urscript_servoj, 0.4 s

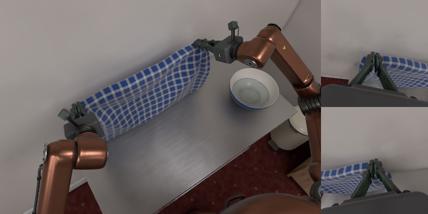R joints 58 61 -13 99 -127 76 25, 749 -294 395, 86 11 -50, 12 -99 -1, 3. L joints 62 56 -16 104 -134 83 34, 738 239 396, 86 -7 -50, -8 -100 0, 2. Torso joints 366. Camera 269 210 1088, 40 -27 -88, -54 -84 1
servoj([1.0073, 1.0650, -0.2228, 1.7230, -2.2105, 1.3200, 0.4404]) # right
rq_move(250) # right
servoj([1.0857, 0.9719, -0.2814, 1.8098, -2.3447, 1.4538, 0.5865]) # left
rq_move(251) # left
set_torso([0.366])

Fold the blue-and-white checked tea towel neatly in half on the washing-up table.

servoj([0.7753, 1.1532, -0.1695, 1.9836, -2.1891, 1.3362, 0.5792]) # right
rq_move(245) # right
servoj([0.8935, 1.0397, -0.2542, 2.0683, -2.3178, 1.5103, 0.7277]) # left
rq_move(245) # left
